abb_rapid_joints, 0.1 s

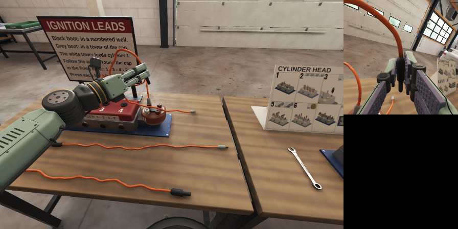R joints -112 99 77 122 -8 22 60, 685 162 302, 82 -56 6, -54 -76 37, 11. Torso joints 563. Base. Camera 240 9 501, 76 8 -65, 11 -99 0
MoveAbsJ [-111.7,98.6,77.3,122.2,-7.8,22.3,60.3], vmax, fine, tool0;
g_MoveTo 11.5;
Set_torso [562.8];
Set_base [0.0,0.0,0.0];

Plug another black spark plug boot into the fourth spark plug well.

MoveAbsJ [-113.3,98.3,81.2,119.3,-3.0,24.3,63.4], vmax, fine, tool0;
g_MoveTo 0.0;
Set_base [0.0,-0.2,0.0];
